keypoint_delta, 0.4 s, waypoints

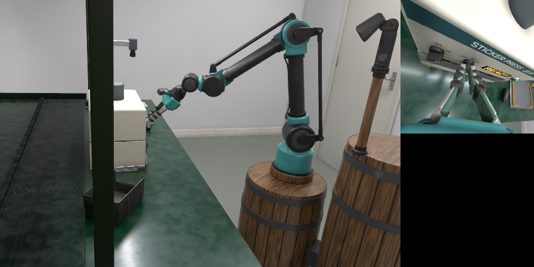R -194 489 1519, -69 72 5, -29 -34 89, 8. Camera 680, 3 34 94, 100 -8 0

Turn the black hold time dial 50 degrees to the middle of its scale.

R492496525512502461516518450
